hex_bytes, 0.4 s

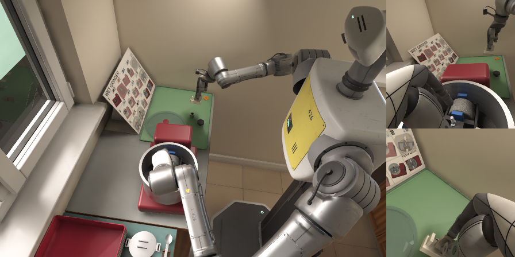R 99 915 1018, -20 92 -33, -13 31 94, 0, tips 17 41 133, 18 57 135, 7 48 69, -11 45 61. L -12 837 526, 30 91 29, 47 13 -88, 22, tips 14 -24 134, 17 -77 135, 7 -47 80, -11 -44 71. Base. Camera 1101, 6 76 65, 100 -8 0

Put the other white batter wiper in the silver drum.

AA1349809B169CC642FF58008008008008008008008008007F381B7F77407E76AA92EB074AFC97800800800800800800800800800800800800800800800
